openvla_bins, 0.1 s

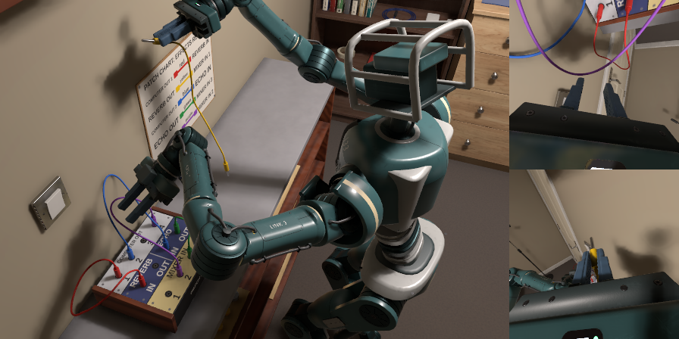R -202 -288 1010, -76 58 -28, -62 -54 57, 13. L -285 94 1041, -68 73 6, 56 57 -60, 36. Base. Camera 1078, -1 -72 -69

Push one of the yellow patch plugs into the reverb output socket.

128 128 128 128 128 128 1 128 128 128 128 128 128 84 128 128 128
